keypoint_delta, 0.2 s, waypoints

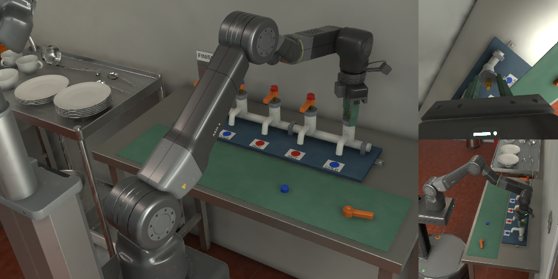R 328 783 1247, -1 100 0, 12 0 -99, 38. Base. Camera 894, -5 55 83, 100 9 0

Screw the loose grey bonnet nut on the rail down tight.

R499501500510500495490500504 B500500500
